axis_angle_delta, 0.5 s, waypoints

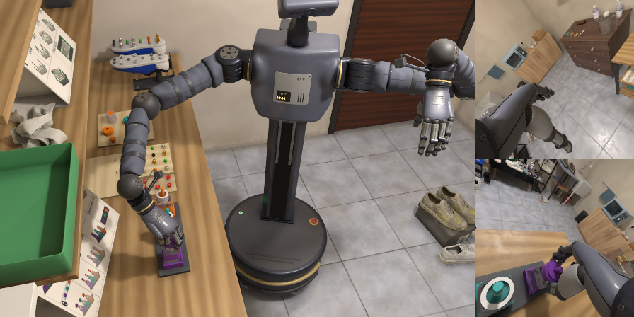R 611 -327 123, 0 0 -100, 39 92 0, 38, tips 15 21 124, 24 74 125, 5 73 125, -10 41 63, -21 39 57. L 421 354 471, 0 0 -100, -100 0 0, 96, tips 15 12 123, 21 -106 124, 4 -106 125, -13 -107 122, -28 -104 102. Base. Camera 1352 -10 1184, -73 -10 -68, -15 99 1

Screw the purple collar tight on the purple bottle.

right position: 0.0 -0.1 0.0; rotation: -0.01 0.01 -1.00 31.3; gripper: 2.3; thumb: 0.4 4.1 -1.6; index: -0.3 -2.3 -0.7; middle: 0.0 -2.2 -0.9; ring: 0.0 0.0 -0.5; little: 0.0 0.1 -0.4
left position: 0.0 0.0 0.0
base: 0.0 0.0 0.0
